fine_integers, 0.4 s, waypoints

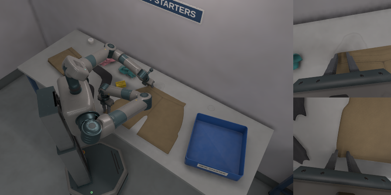R 222 181 15, -7 -5 -100, 55 -84 1, 34. L 656 322 19, 38 24 -89, 55 -84 1, 34. Base. Camera 103 -942 1565, 24 58 -78, 93 -36 2
22150,18115,1505,29810,8899,-1190,3387,65635,32217,1924,-28139,-8365,-6801,3375,0,0,0

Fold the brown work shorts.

22481,17545,1224,29789,8893,-1342,2519,66001,31817,1678,-28157,-8376,-6744,2493,0,0,-2
